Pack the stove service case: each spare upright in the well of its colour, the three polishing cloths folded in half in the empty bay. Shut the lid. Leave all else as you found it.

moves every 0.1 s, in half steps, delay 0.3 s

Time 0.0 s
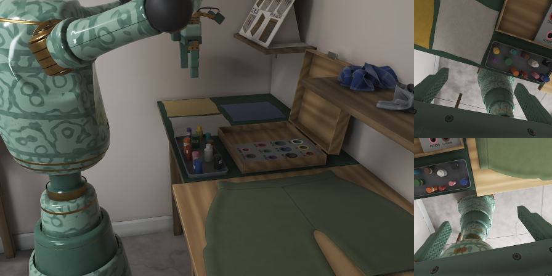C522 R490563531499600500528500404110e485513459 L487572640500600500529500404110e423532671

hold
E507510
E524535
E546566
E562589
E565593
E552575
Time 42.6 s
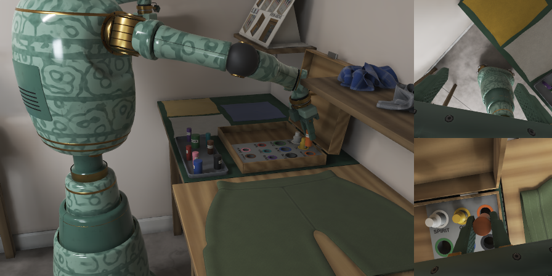C522 R590633575532595508529499404024e525553523 L435572708500600500573500431110e363532702

hold
R500500498
hold
hold
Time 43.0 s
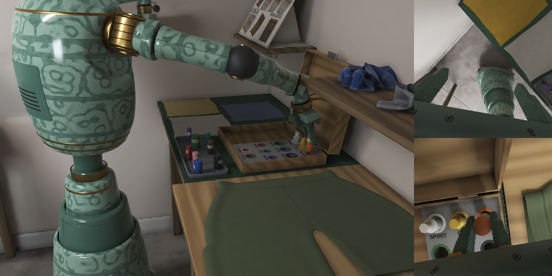C522 R591636576532594508529498404024e525554526 L435572708500600500573500431110e363532702

R500502498
R501506496
R501510496
R501512496
R500512498
R500510498e503498507
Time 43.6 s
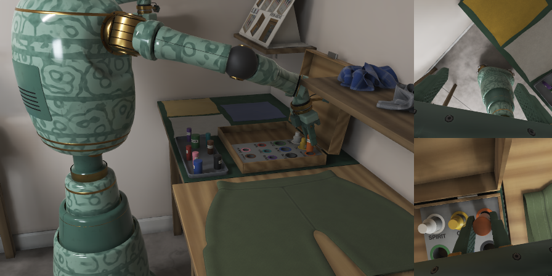C522 R591637576532594508529498404024e525555526 L434572708500600500573500431110e363532702

R500510500
R502508500
R500510502
R500512500
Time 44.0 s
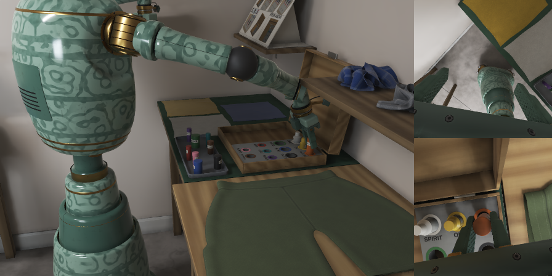C522 R591640575532594508529498404024e525555526 L435572708500600500573500431110e363532702

R500510500
R498508500
R498508500
R500510500
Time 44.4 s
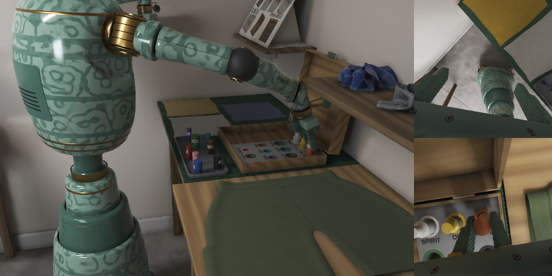C522 R591642575532594508529498404024e525556528 L435572707500600500573500431110e363532702

R500510500
R500510500
R500506500
R498502500
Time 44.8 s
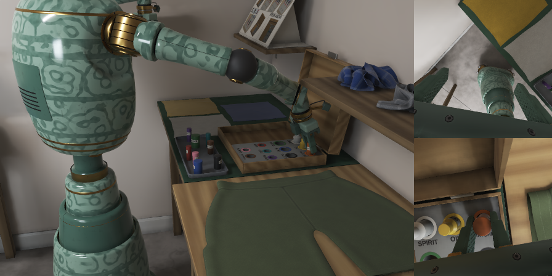C522 R591644575532594508529498404024e525557529 L435572708500600500573500431110e363532702

hold
R500500500
hold
hold
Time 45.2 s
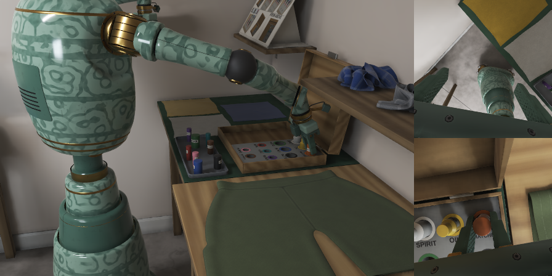C522 R591645575532594508529498404024e525558529 L435572708500600500573500431110e363532702

hold
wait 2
R498500500500500500510
hold
hold
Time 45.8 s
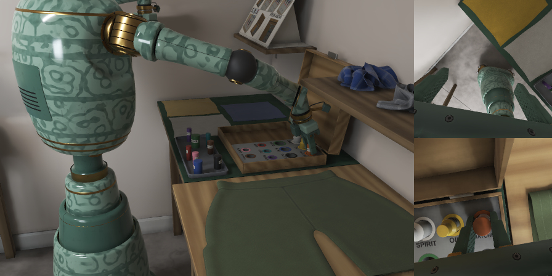C522 R591645575532594508529498404024e525558529 L435572708500600500573500431110e363532702

hold
R489496496
R475492491
R463488489
R456484487
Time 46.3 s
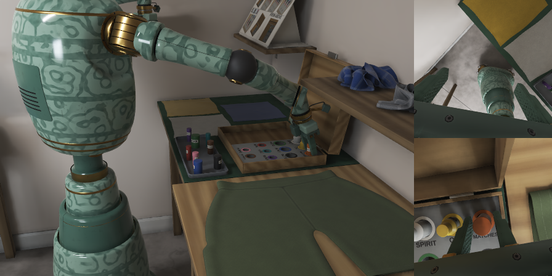C522 R591645575532594508529498404034e525558529 L435572708500600500573500431110e363532702

R450478486
R445472487
R440466494
R438464502500500500506
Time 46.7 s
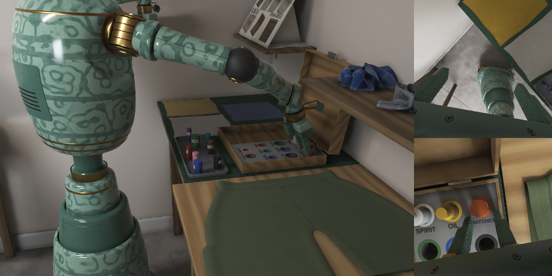C522 R584643573532594508529498404034e524555522 L435572707500600500573500431110e363532702

R439470510
R442480515500500502504
R446488516
R453492513500500502504
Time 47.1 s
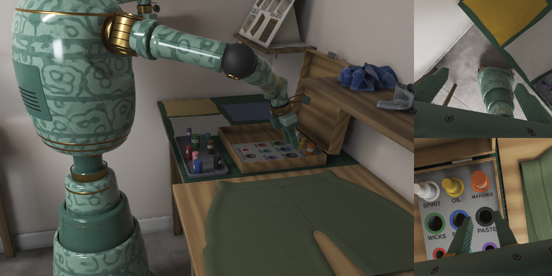C522 R572636572533594508529498404040e522550512 L435572707500600500573500431110e363532702

R459494512
R463494511
R470494508
R476494506
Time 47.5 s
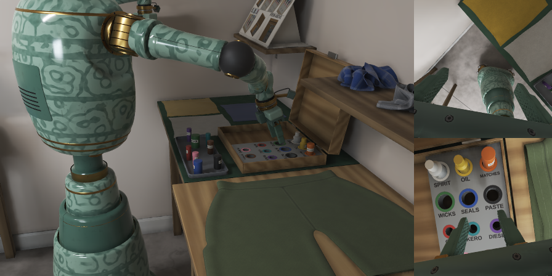C522 R561633575532594508529498404048e521549509 L435572708500600500573500431110e363532702

R487496504
R496500501500500500503
R500500500
hold
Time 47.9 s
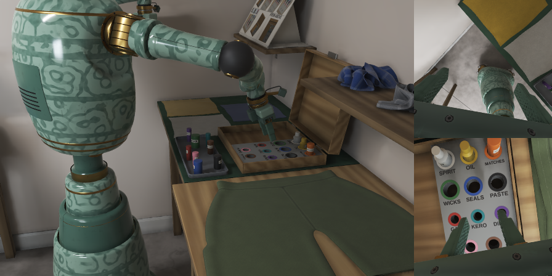C522 R554632577532594508529498404048e521549509 L435572708500600500573500431110e363532702

hold
hold
B497502500
B488507500
B476514500
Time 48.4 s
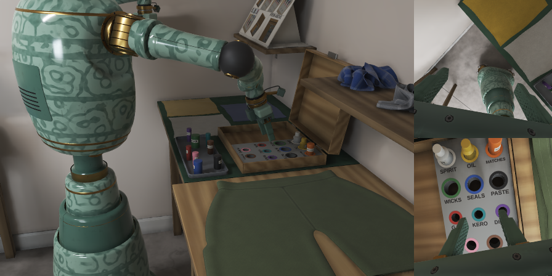C522 R554632578532594508529498404051e521549509 L435572708500600500573500431110e363532702

B466519501
B464520501
B468518500
B479512500
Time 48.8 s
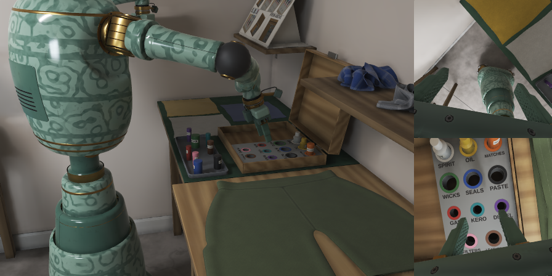C522 R547632576532594508529498404051e511549506 L428572706499600500573500431110e354532699

B491505500
hold
hold
hold
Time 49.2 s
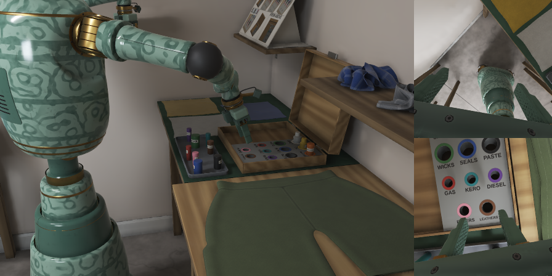C522 R533631572533594508529498404051e501549503 L414572701500600500573500431110e343532696

hold
hold
hold
R498500500500500500497
